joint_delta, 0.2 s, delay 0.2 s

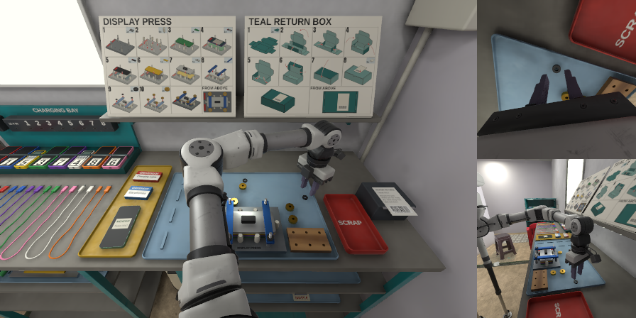R joints -19 99 93 91 81 87 -12, 732 -250 56, -1 0 -100, -87 -50 0, 32. Torso joints 638. Base. Head 0 38. Camera 257 0 562, 79 0 -62, 0 -100 0

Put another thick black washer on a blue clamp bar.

R500493507501506494499500 B500500500
